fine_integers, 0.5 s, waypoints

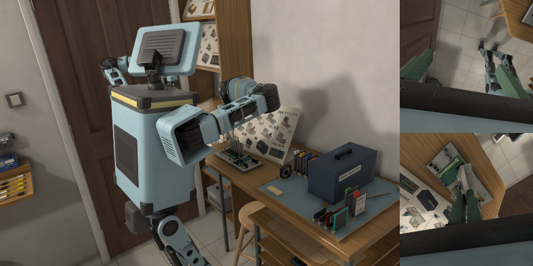R 400 -3 224, 0 -1 -100, -87 49 -1, 5. L 312 410 348, 0 0 -100, 0 -100 0, 110. Base. Camera -476 -1079 791, 50 78 -39, 81 -57 -12
39995,-270,22436,15796,-27118,127,482,31177,41020,34829,-31406,-11,-4,11000,0,0,0

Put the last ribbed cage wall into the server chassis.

41568,5633,13322,21273,-23165,82,0,31185,41022,34821,-31413,-11,-4,11000,-4,4,-1
